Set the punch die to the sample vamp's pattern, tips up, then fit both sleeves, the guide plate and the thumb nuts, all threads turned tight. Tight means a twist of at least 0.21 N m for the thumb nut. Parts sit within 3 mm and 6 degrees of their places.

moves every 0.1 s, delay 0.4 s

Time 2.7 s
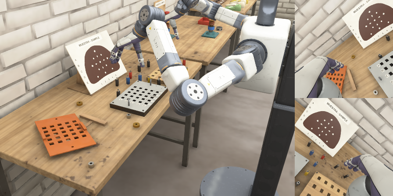C529 R528619624500600500411500545096t515488623i521606624m504606625r487607622l472604602e595599677 L483615523500600500589500455096t515512623i521394624m504394625r487393622l472396602e533617453

hold
B499500496
B496500487
B492500474
B487500461
B483499449
B480499439
B478498432
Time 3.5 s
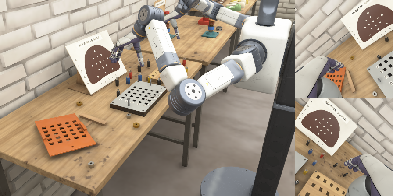C529 R530619626500600500412500547096t515488623i521606624m504606625r487607622l472604602e597599678 L483615526500600500588500453096t515512623i521394624m504394625r487393622l472396602e532617454

B476496426
B475495423
B476493423
B477492424
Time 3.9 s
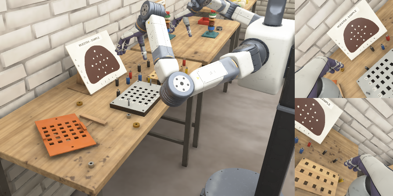C529 R550619638500600500420500560096t515488623i521606624m504606625r487607622l472604602e621599679 L488615548500600500580500440096t515512623i521394624m504394625r487393622l472396602e525617467

B478492429
B481491435
B484491444
B488493455
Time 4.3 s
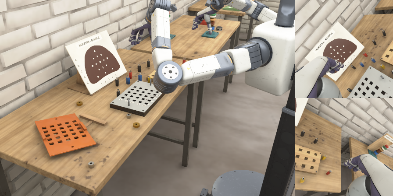C529 R582619652500600500436500577096t515488623i521606624m504606625r487607622l472604602e661599676 L502615578500600500564500423096t515512623i521394624m504394625r488393622l472396602e519617491

B491494466
B495496479
hold
hold
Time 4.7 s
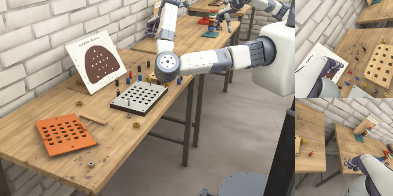C529 R611619660499600500451500587096t515488623i521606624m504606625r487607622l472604602e694599668 L518615602500600500549500413096t515512623i521394624m504394625r488393622l472396602e519617513

hold
hold
hold
hold
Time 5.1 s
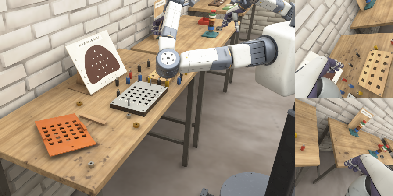C529 R620619661500600500455500590096t515488623i521606624m504606625r487607622l472604602e706599664 L524615608500600500544500410096t515512623i521394624m504394625r487393622l472396602e521617522

Lm500502500
Li498500500m500519499r500511501l500502501
Li496500500m500544485r500542494l502524507
Li495500500m501556462r502564467l506554496
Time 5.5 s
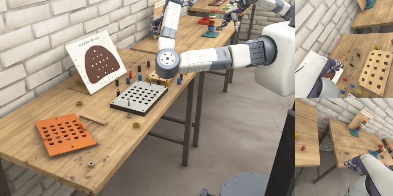C529 R619619661500600500455500589096t515488623i521606624m504606625r487607622l472604602e705599664 L523615608500600500545500410096t515512623i521394624m504394625r488393622l472396602e521617521

Lm502543456r503553448l507562468
Li498500500m502519467r502525453l504539454
Lm501505486r501504475l502513464
Lm501501493
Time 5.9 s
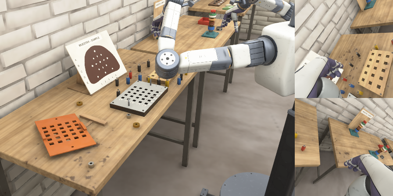C529 R619619661500600500455500589096t515488623i521606624m504606625r487607622l472604602e705599664 L523615608500600500545500410087t515512623i518395624m504426618r487421621l473409608e521617521

Lt500499500i500501500m500500496r500500497l501500494
L508500501t500488501i500511501
L520500503t500488501
L535505505t500485501i500515501m500500499
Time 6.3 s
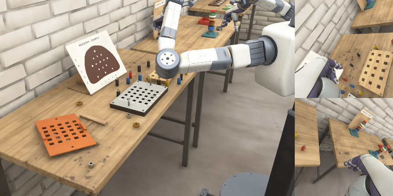C529 R619619661500600500455500589096t515488623i521606624m504606625r487607622l472604602e705599664 L523615608500600500545500411071t515512623i516395624m506456578r490460568l478461564e521617521

L545513508500499500500t500487500i500514500
L543530507t500487500i500514500
L533549506500498500500t500487500i500512500
L520563503t500488500i500512500
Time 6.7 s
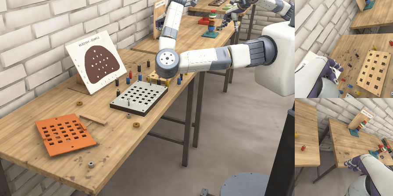C529 R619619661500600500455500589096t515488623i521606624m504606625r487607622l472604602e705599664 L528615608500600500545500411055t515501624i516405625m506456575r490460566l479461560e521617523

L512568501t500490500i500512500
L507564500500499500500t500491500i500510500
L505559500t500492500i500504500
L503551500500499500500t500498500i499503500
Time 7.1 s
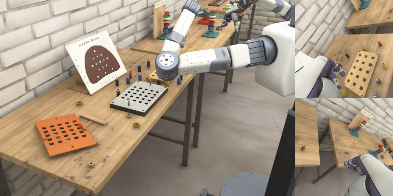C529 R620619661500600500455500589096t515488623i521606624m504606625r487607622l472604602e705599664 L543628611499600500546500411032t515486624i516422625m506456574r490460566l479461560e521621526

L501543500t500497500i499501500
L500535500t500495499i500507499r500499499l500500499
L500527500t500499500i500501500r500499500
L500517500t500494499i501506499m500500499r500500499l500500499
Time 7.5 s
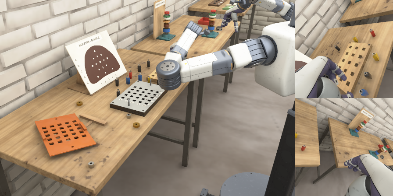C529 R619619661500600500455500589096t515488623i521606624m504606625r487607622l472604602e705599664 L546653611500600500547500412016t515475624i516432625m506456574r490460566l479461560e523627518

L500508500t500501500i500497500m500500501r500500501
hold
Lm500500501
hold
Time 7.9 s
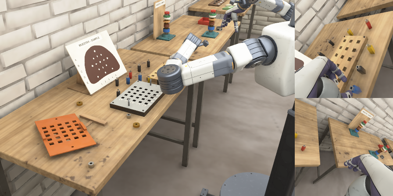C529 R619619661500600500455500589096t515488623i521606624m504606625r487607622l472604602e705599664 L546665611500600500548500412011t515472624i515436625m506456574r490460566l479461559e524630514

L500501500500499500500
L499507500501498500500
L499514500501497499500
L499518499
L500516500500499500500
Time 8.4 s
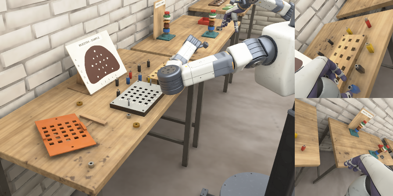C529 R619619661500600500455500589096t515488623i521606624m504606625r487607622l472604602e705599664 L546667611500600500548500412013t515473624i516433625m506456575r490460567l479461559e524630514

L500511500
L500506501
L500503500
hold
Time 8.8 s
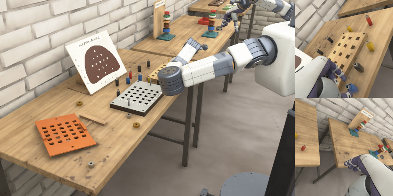C529 R619619661500600500455500589096t515488623i521606624m504606625r487607622l472604602e705599664 L545671611501600501550500414013t515473624i516433625m506456575r490460567l479461559e525631513

hold
R502500500
R511498501500502500500e511494499 Lt500496500i500503500
R521495501500504500500e523484497 L500498500
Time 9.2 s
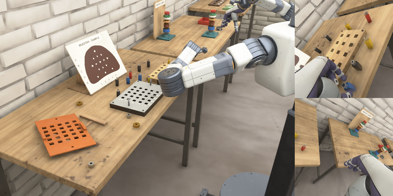C529 R619619661500600500455500589096t515488623i521606624m504606625r487607622l472604602e705599664 L545674611500600500551500414013t515473624i516433625m506456575r490460567l479461559e525632513

R532492502500506500500e534476494 L500487500e497492501
R538491501500507500500e538478492 L497474497t500497500i500503500
R544490502500508500500e544479489 L487463488t500497500i500503500
R546490502500509500500e544483487 L475461477500501500500i500503500
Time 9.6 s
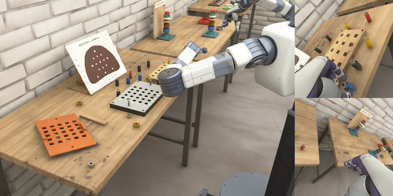C529 R622619661500600500457500590096t515488623i521606624m504606625r487607622l472604602e707598664 L545674611500600500551500414011t515471624i516434625m506456575r490460567l479461559e525632513

R549488502500510500500e544490486 L462470465500502500500t500497500i500504500
R551488502500510499500e545491483 L453482456499504500500t499497500
R554487503500510499500e547493480 L448492452499507499500t499497500i500504500
R553488503500510500500e545498479 L448497452500510499500t499497500i500504500
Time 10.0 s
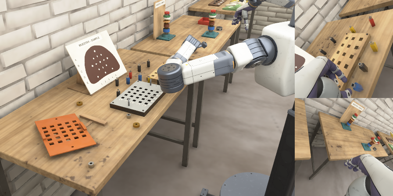C529 R636615662500600500466500594096t515488623i521606624m504606625r487607622l472604602e721590661 L542664609500600500551500414005t515467624i516438625m506456575r490460567l479461559e524627511

R551489503499510500500 L449499454500513500500t500497500i500504500
R547490503499509500500 L451499457501516501500t500497500i500504500e525469475
R542491503500508499500 L454499460501519501500t500496500i500504500e516500478
R537492502500507499500 L457500463500522500500i500504500e508522480
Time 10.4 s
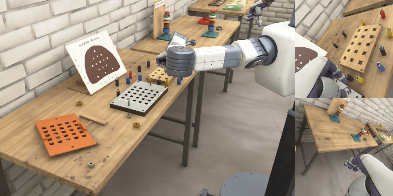C529 R656611663500600501478499598096t515488623i521606624m504606625r487607622l472604602e739586655 L525658592501600499544499410000t515464624i516442625m506456575r490460567l479461559e529601490

R535491501500507499500 L461501465500524500500t500496500e501531488
R536492502500507499500 L463503466499529500500t500499499i500503499r500500499e495529498
R538492503500507499500 L463505466499534500500t501494498i501508497m500500498r500500498l500500499
R535492503500507500500 L467509470500535501500t501493498m500500497r500500497l501500497
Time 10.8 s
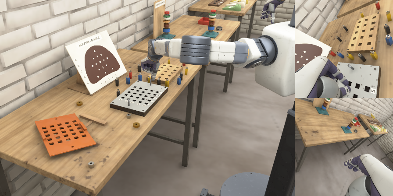C529 R674607664499600500490500599096t515488623i521606624m504606625r487607622l472604602e753589647 L507657575500600500524500403000t515460624i516446626m506456575r490460567l479461559e539587479

R530493502500506500500 L472514475500533501500t501495499i501505499m500500497r500500497
R519496501 L482517485500525501500m500500497r500500497l501499497
L491518493500517500500m500500497r500500497
L497513498m500500497r500499498l500499499
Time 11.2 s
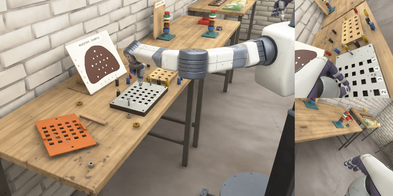C529 R688604665500600500499500600096t515488623i521606624m504606625r487607622l472604602e762592640 L492658562500600500485500401000t515460624i517449625m506456574r490460565l478461559e538597477

L500506499499503500500
Lr500499499
L500500500
Lt500496498
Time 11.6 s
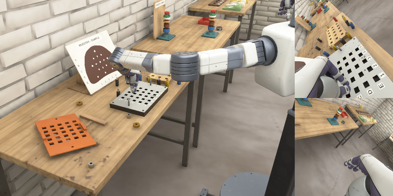C529 R695602666500600500503500600096t515488623i521606624m504606625r487607622l472604602e767594636 L486665557500600501456501410000t515460624i517449626m506456570r490460562l479460555e533603484

Li500504498
L500500500
L500499500i501503499
L500490500t501499499i500497500m500500501r500500501
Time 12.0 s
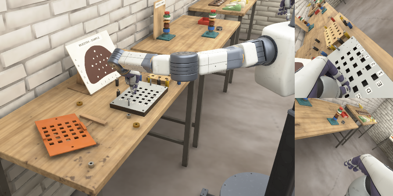C529 R695602665500600500503500600096t515488623i521606624m504606625r487607622l472604602e767594636 L486665556500600500455500411000t515460624i517449626m506456568r490459561l479460555e532603485

L500479500t500506500i499488502m500500504r500500502l500500502
L498466500t500512500i498480502m500500505l500500503
L494460499t500512500i498484500m500500505r500500502
L484464499i499488499r500500502
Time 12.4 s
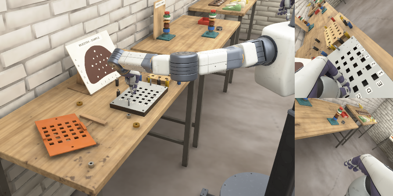C529 R695602666500600500503500600096t515488623i521606624m504606625r487607622l472604602e767594636 L486665556500600500455500411000t514462624i517451625m506456568r490459561l479460555e532603485

L473474499t500503500i499495499l500500501
L469489499r500500502
L471500499l500501501
L481504499r500501501
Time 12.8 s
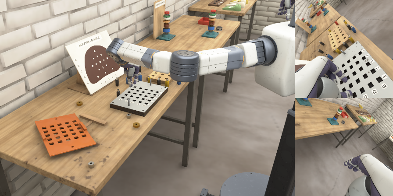C529 R695602666500600500503500600096t515488623i521606624m504606625r487607622l472604602e767594636 L484652556500600500455500411012t515473624i516435626m506456574r490459563l479460558e533603485

Lr500501501
hold
hold
hold
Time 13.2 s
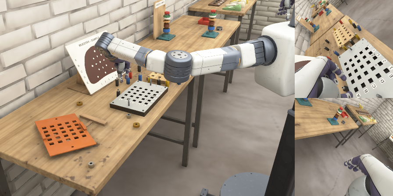C529 R695602666500600500503500600096t515488623i521606624m504606625r487607622l472604602e767594636 L473649556500600500455500410015t515474624i515432626m506456575r490459565l478460559e528607493

L501488500500498500500t501499500
L503476498500493500500
L512471492500481501500t500499500
L522478485500470500500
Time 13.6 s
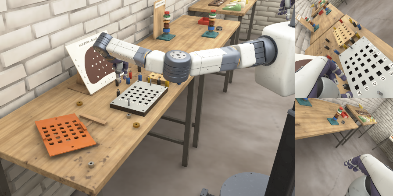C529 R695602665500600500503500600096t515488623i521606624m504606625r487607622l472604602e767594636 L473649556500600500455500411015t515474624i515432626m506456575r490460566l478461559e527607495

L528487481501463500500e540473441
L527494481501460500500e544474446
L525498484501460500500e545475454
L524500485501460499500e543474463
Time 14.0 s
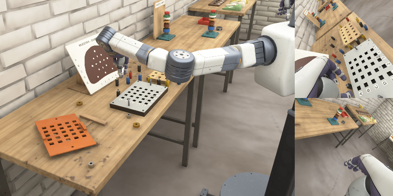C529 R694603666500600500503500600096t515488623i521606624m504606625r487607622l472604602e767594636 L475641554499600499470499405014t515473624i515432626m506456575r490460566l478461559e529605490

L526501484501460499500e544468470
L527502483501461500500
L527506483500465500500
L524509485500470500500
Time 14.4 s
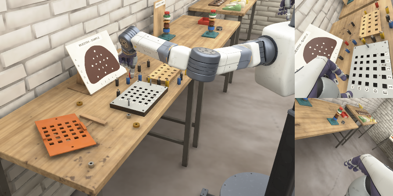C529 R695602665500600500503500600096t515488623i521606624m504606625r487607622l472604602e767594636 L485638547499600500522500402014t515473624i515432626m506456575r490460566l478461559e545595470

L516508491501481499500
hold
hold
L499500500500500500500
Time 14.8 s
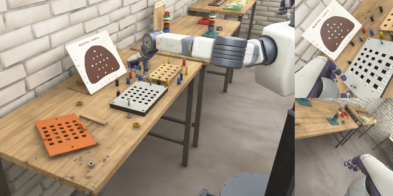C529 R695602665500600500503500600096t515488623i521606624m504606625r487607622l472604602e767594636 L495640540499600499565500424014t515473624i515432626m506456575r490460566l478461559e562581461

hold
hold
L501491504500501500500
L503484510500504500500
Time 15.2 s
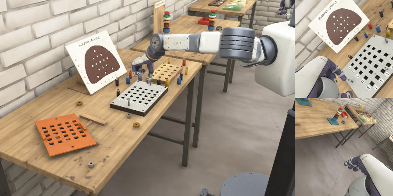C529 R695602666500600500503500600096t515488623i521606624m504606625r487607622l472604602e767594636 L498642539500600500574500433014t515473624i515432626m506456575r490460566l478461559e567575460

L508486528500511500500
L514494546500517500500
L518500561499520500500
L519501567499519500500
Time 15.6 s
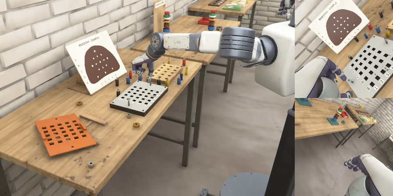C529 R695602666500600500503500600096t515488623i521606624m504606625r487607622l472604602e767594636 L498640540500600500573500432014t515473624i515432626m506456575r490460566l478461559e567575460

L520501568500516499500
L520500568501513499500
L520502568501510500500
L520507566500508500500
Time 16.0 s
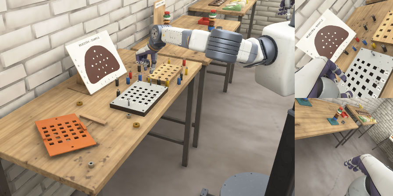C529 R695602665500600500503500600096t515488623i521606624m504606625r487607622l472604602e767594636 L504637558499600500557500418014t515473624i515432626m506456575r490460566l478461559e558578464

L518520561500505500500
L515533553500503500500
L511543538501502500500
L508546525
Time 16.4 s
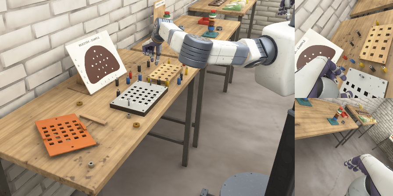C529 R695602665500600500503500600096t515488623i521606624m504606625r487607622l472604602e767594636 L511637584500600500542500409014t515473624i515432626m506456575r490460566l478461559e540587479

L505544512
L503539506
L501531502
L500524501
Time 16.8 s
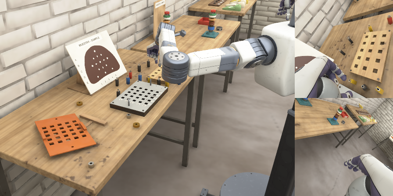C529 R695603666500600500503500600096t515488623i521606624m504606625r487607622l472604602e767594636 L516650602500600500539499408014t515473624i515432626m506456575r490460566l478461559e526609496

L500513501
hold
L501500500
hold
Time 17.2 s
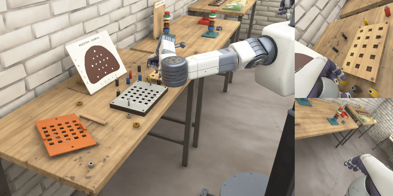C529 R695602666500600500503500600096t515488623i521606624m504606625r487607622l472604602e767594636 L517664605500600500538500408014t515473624i515432626m506456575r490460566l478461559e526615499

hold
L500507500500497500500
L500514500499493500500
L501518500499494500500
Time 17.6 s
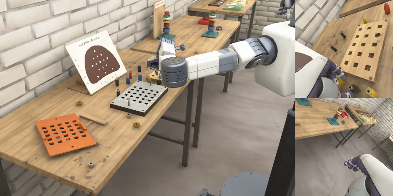C529 R695602666500600500503500600096t515488623i521606624m504606625r487607622l472604602e767594636 L517667605500600500538500408014t515473624i515432626m506456575r490460566l478461559e526615499

L500516499
L500512499
L500507500
hold
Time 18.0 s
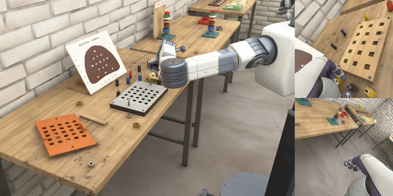C529 R695602666500600500503500600096t515488623i521606624m504606625r487607622l472604602e767594636 L518670605500600499543499410014t515473624i515432626m506456575r490460566l478461559e525616500

hold
hold
Lt500496500i500506500
hold
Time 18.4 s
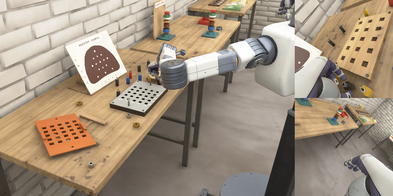C529 R695602665500600500503500600096t515488623i521606624m504606625r487607622l472604602e767594636 L518674605500600499544499410014t515473624i515432626m506456575r490460566l478461559e526618500

Lt500496500i500506500
Lt500496500i501506500
Lt500496500i501506500
Lt500496500i501506500
Lt500501500i500502499
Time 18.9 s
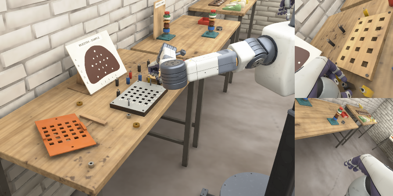C529 R695602666500600500503500600096t515488623i521606624m504606625r487607622l472604602e767594636 L518674605500600499544499410008t515470624i515437626m506456575r490460566l478461559e525618500

Lt501496499i501506498m500500499r500500499
L499501500t501491497i501510496m500500497r500500497l501500497
Lt501489497
L500499500i502510497m500500497r500500497
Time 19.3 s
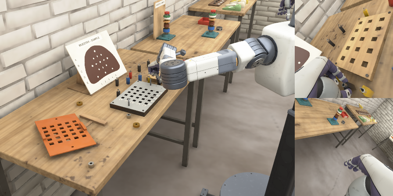C529 R695602666500600500503500600096t515488623i521606624m504606625r487607622l472604602e767594636 L518674605500600499544499410004t515468625i516441627m506456575r490460566l478461559e525618500

L501489499m500500497r500500497l501499498
L500477497m500500497l501499498
L496466487m500500497r500500497l500499498
L491463474
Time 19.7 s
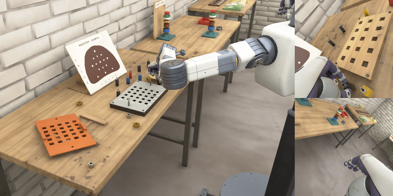C529 R695602666500600500503500600096t515488623i521606624m504606625r487607622l472604602e767594636 L517674605500600499544499410002t515467624i516443626m506456572r490460563l479461557e525618500

L486469457500503500500m500500497r500500497l500500498e519433462
L483480445500506500500e529426460
L481490440500511500500m500500497r499499498l500499498
L481496441500515500500
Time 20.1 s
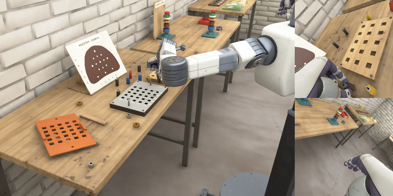C529 R695603666500600500503500600096t515488623i521606624m504606625r487607622l472604602e767594636 L517665602500600499544499410003t515467624i517443626m506456569r491460560l479460554e526614498

L481499445500519500500m500500497r499499499l500499499e528486468
L482500450500522499500e520511470
L485502454500527499500m500499498r500499499l500499499e513521476
L487504456500531499500e506523485
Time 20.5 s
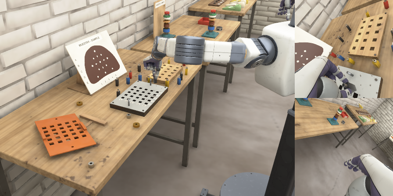C529 R695602665500600500503500600096t515488623i521606624m504606625r487607622l472604602e767594636 L511658581500600499535499406003t515467624i517443626m507456566r490460558l479459552e535588484

L488507460500535500500e500521493
L490510467500536500500t502490497r500498499
L492514475500532500500
L495517486499523500500
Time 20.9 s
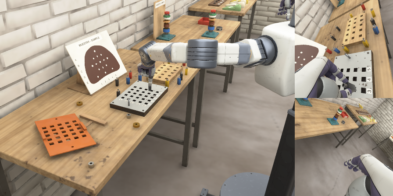C529 R695602665500600500503500600096t515488623i521606624m504606625r487607622l472604602e767594636 L504658562500600500505500400003t515467624i517443626m507456563r490459557l478458551e544587473

L498515494499513500500
L500509499499506500500
L501503500
hold
